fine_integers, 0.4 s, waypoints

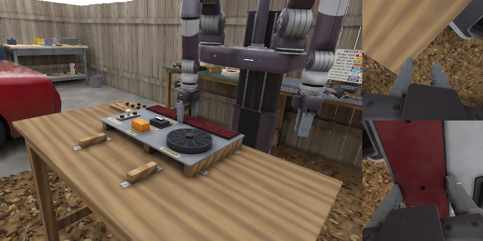R 303 -106 67, 0 -1 -100, 100 0 0, 79. L 247 346 132, 0 0 -100, -85 -53 0, 35. Base. Camera 1048 529 413, -70 -63 -35, -68 73 5
30264,-10604,6740,22215,22205,-115,7938,24698,34566,13220,-27413,15289,-22,3451,0,0,0

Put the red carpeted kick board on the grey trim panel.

30332,-10606,6673,22240,22227,2,9237,24692,34561,13216,-27409,15289,-33,3451,-9,1,1
